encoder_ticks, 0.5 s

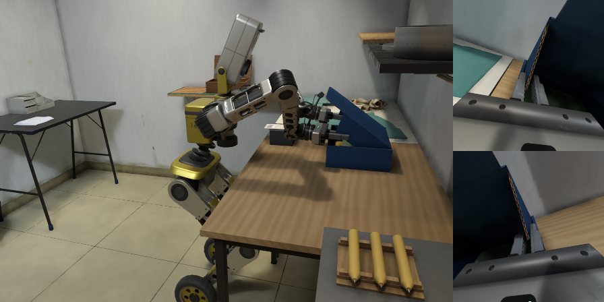R joints 121 -1 -133 114 -154 93 145, 524 -16 887, 100 -5 -4, -5 -99 -10, 10. L joints 110 64 -123 133 0 -69 111, 519 248 888, 98 6 -17, 8 -99 10, 14. Torso joints 216. Base. Camera 526 -1364 1307, -32 88 -34, 94 33 -4
3421,2035,533,3350,299,3102,3695,10,3297,2773,648,3564,2047,1260,3306,14,216,0,0,2048

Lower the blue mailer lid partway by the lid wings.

3421,2043,536,3352,299,3089,3695,14,3300,2772,649,3561,2058,1265,3303,14,215,0,0,2048
